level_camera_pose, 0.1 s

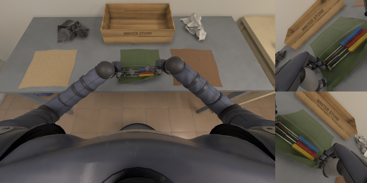R 121 549 362, 0 100 -5, -9 5 99, 0, tips 15 52 119, 21 56 125, 3 57 125, -13 50 122, -27 52 110. L -106 559 359, 0 100 -1, -9 -1 -100, 22, tips 12 -28 122, 24 -66 127, 3 -64 126, -13 -64 122, -28 -66 109. Base. Head 0 66. Camera 597, 0 91 41, 100 0 0
R530637340500600495491505599000t500500500i500500500m500500500r500500500l500500500 L474640340500600499491499400022t500500500i500500500m500500500r500500500l500500500 B500500500 E500500

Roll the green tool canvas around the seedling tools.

Rt506525483i499478489m502488494 L474641339500600501492501400029t502506501i498496499m501494500r500494500l500493500
